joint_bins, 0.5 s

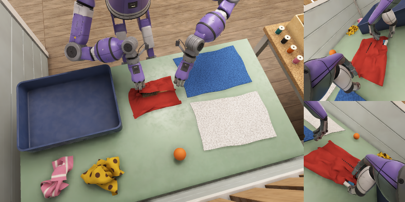R joints 70 33 -61 126 20 -97 67, 459 -63 59, 0 0 -100, 100 1 0, 33, tips 15 23 124, 21 71 125, 4 71 125, -13 71 122. L joints 106 58 -95 115 60 -45 29, 499 140 65, 0 0 -100, -78 62 0, 21, tips 15 -29 125, 21 -65 126, 4 -65 126, -13 -65 122. Torso joints 405. Base. Camera 955 -135 1040, -36 10 -93, 25 97 1

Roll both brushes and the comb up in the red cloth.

118 130 128 121 113 125 147 88 128 128 128 128 128 128 128 128 128 128 128 128 116 128 119 144 106 137 129 56 128 128 128 128 128 128 128 128 128 128 128 128 127 128 128 128
